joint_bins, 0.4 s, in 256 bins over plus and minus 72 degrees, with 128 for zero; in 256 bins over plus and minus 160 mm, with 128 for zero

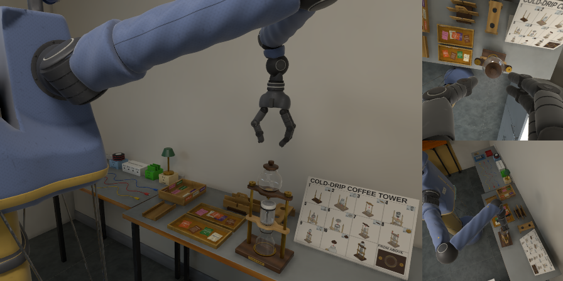R joints 129 58 -127 114 -79 16 -146, 673 -426 494, 2 0 -100, 30 -95 0, 60, tips 0 -42 177, 15 40 178, -15 40 178. Torso joints 902. Base. Camera -183 -968 735, 68 69 -25, 71 -70 2

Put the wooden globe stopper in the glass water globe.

135 126 122 128 130 132 128 100 128 128 128 128 128 128 128 128 128 128 128 128 128
